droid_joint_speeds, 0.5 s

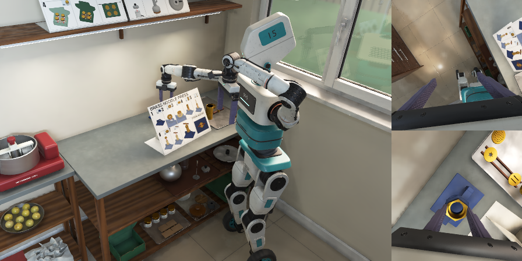R joints 95 18 110 67 -104 -73 44, 400 -634 104, 0 1 -100, -81 59 0, 59. L joints 151 38 -111 104 139 -99 61, 333 167 452, 0 0 -100, 0 -100 0, 128. Torso joints 403. Base. Camera 956 1436 1222, -30 -80 -52, -94 33 5

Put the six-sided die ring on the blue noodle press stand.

[-0.03, 0.01, 0.02, -0.02, 0.02, 0.01, 0.00, 0.61, 0.00, 0.00, 0.00, 0.00, 0.00, 0.00, 0.00, 0.00, 0.000, 0.000, 0.000, 0.000]
